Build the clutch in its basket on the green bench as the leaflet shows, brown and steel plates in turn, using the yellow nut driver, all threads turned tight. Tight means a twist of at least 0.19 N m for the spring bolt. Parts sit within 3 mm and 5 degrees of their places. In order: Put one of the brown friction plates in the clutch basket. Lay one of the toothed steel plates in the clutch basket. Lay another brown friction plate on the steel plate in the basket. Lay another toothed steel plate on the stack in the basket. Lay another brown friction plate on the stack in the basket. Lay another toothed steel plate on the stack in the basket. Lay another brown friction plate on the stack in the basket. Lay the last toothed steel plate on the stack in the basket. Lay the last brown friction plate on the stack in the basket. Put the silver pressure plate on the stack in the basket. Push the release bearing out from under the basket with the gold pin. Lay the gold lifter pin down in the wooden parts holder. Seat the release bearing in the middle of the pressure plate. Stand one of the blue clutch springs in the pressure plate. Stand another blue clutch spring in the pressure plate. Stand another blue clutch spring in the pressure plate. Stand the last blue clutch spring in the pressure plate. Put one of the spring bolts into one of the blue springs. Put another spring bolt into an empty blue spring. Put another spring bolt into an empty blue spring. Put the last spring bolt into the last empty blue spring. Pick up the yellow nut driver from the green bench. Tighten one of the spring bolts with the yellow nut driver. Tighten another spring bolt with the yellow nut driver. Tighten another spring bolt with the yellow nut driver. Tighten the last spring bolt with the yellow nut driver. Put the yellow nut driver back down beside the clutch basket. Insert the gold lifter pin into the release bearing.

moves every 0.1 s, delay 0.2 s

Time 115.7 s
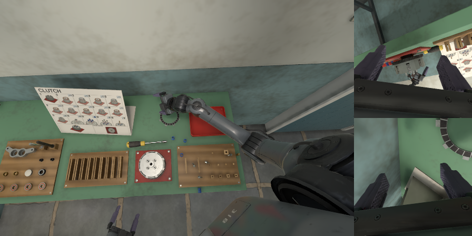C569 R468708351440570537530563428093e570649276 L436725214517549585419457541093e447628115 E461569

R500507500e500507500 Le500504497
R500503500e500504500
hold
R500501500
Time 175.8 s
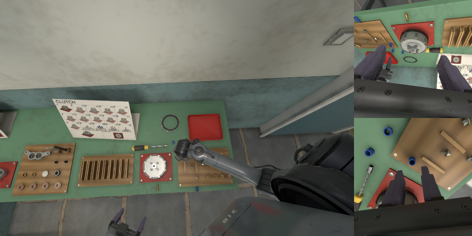C568 R505735285500600500574500433031e582648249 L451700217519583552405502532093e445614111 E461569

R499528501
R499532501
R500529501
R500522500
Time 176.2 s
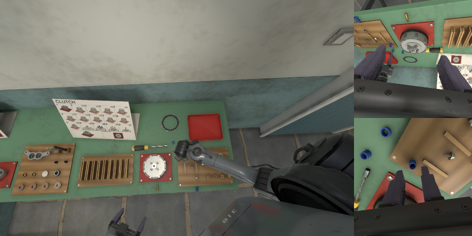C568 R505745286500600499574499433031e577649251 L451700217519583552405502532093e445614111 E461569

R499514500
R500508500
hold
R500501500
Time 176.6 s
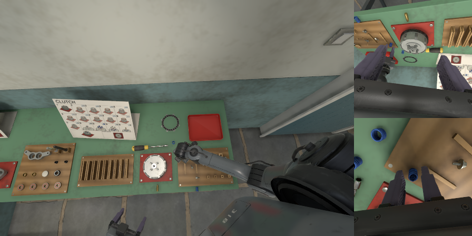C568 R505753286500600499574500433031e574650253 L451700217519583552405502532093e445614111 E461569

R500500500500500500469
R500500500
hold
hold
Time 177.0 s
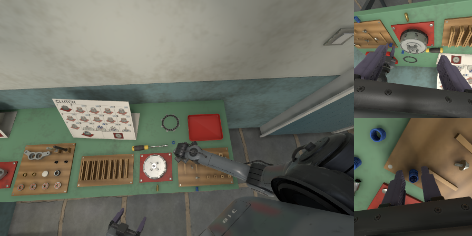C568 R505754286500600500574500433031e574650254 L451700217519583552405502532093e445614111 E461569

hold
hold
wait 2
R500492500
R500482500
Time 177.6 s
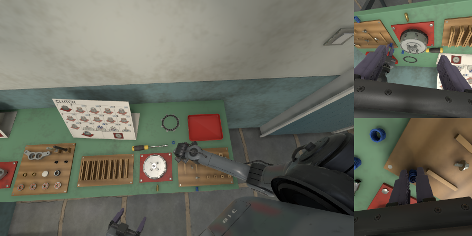C568 R505754286500600500574500433016e574650254 L451700217519583552405502532093e445614111 E461569

R501471500501499501500
R500461500501496502500
R499452501502491504500
R493448501503487506500
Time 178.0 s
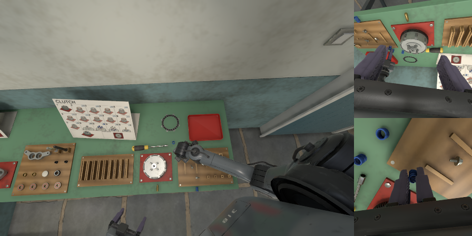C568 R505744286499600501575501434016e581648251 L451700217519583552405502532093e445614111 E461569

R479453497502488505500
R463463492501493503500
R449478488500501500500
R446493485498507497500
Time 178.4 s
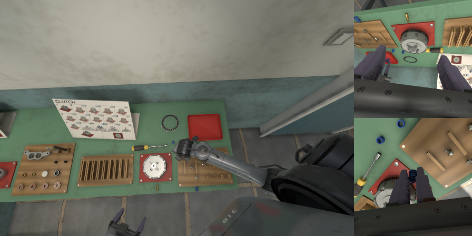C568 R499723285491600503584509447016e583648250 L451700217520583552405502532093e445614111 E461569

R448504485497510495500
R454510486498511494500
R469516490499509496500
R484520495499505498500
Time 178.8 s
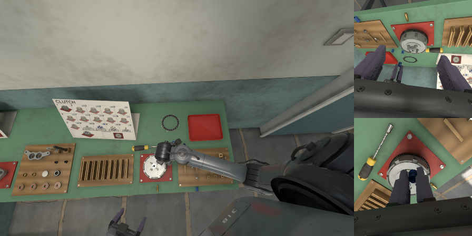C568 R477721279497600501578503438016e562650256 L451700217519583552405502532093e445614111 E461569

R496518498
R499512500
R500506500
hold
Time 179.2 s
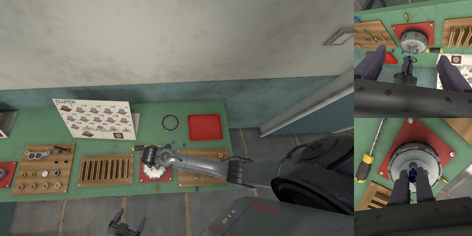C568 R470729277500600500574500433016e555649258 L451700217519583552405502532093e445614111 E461569

hold
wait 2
R500502500
R500504500
R500505500
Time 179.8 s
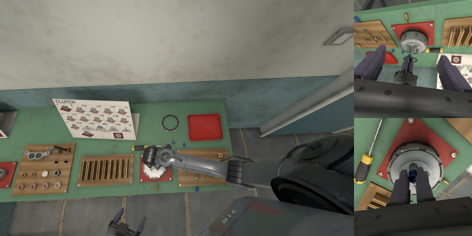C568 R470730277500600500574500433016e555649258 L451700217519583552405502532093e445614111 E461569

R501505499
R500505500
R500506500
R500506500e498500496
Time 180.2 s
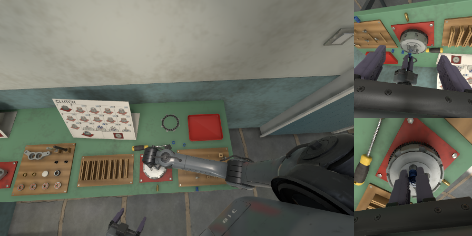C568 R470732276500600500574500433016e554649258 L451700217519583552405502532093e445614111 E461569

R500505500
R500505499
R500506500
R500506500
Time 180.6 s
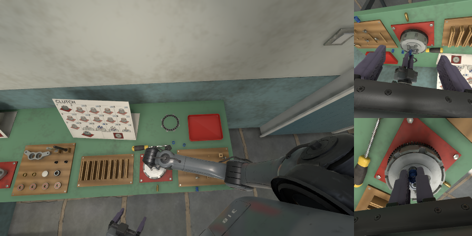C568 R470734276500600500574500433016e553649257 L451700217519583552405502532093e445614111 E461569

R500505500
R500505500
R500505500
R500504500
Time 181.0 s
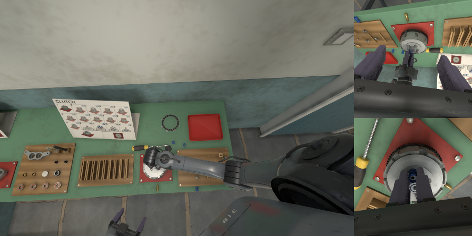C568 R470737276500600500574500433016e552649257 L451700217519583552405502532093e445614111 E461569

hold
hold
R500500500
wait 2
R500500500
